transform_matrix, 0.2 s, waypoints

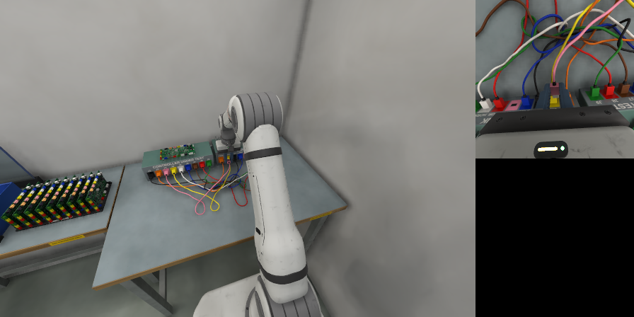R 661 -28 78, 6 1 -100, 3 100 1, 17. Base. Camera 5 125 644, 74 -23 -64, -30 -96 0
matrix: -0.998 0.026 0.057 0.661 0.027 1.000 0.008 -0.028 -0.057 0.010 -0.998 0.078; gripper: 0.017
base: 0.000 0.000 0.000

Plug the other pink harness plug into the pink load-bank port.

matrix: -0.979 0.026 0.201 0.676 0.026 1.000 -0.003 -0.116 -0.201 0.003 -0.980 0.078; gripper: 0.000
